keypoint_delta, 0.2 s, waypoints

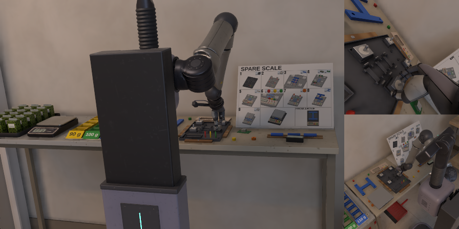R 162 516 1720, 0 100 -1, 32 0 95, 25, tips 12 20 104, 20 58 105, 5 58 105, -8 36 47. Base. Camera 550, -2 25 97, 100 8 0

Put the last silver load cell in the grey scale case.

R497500502506500514496500486t501514497i499493498m500493498r500500500 B500500500
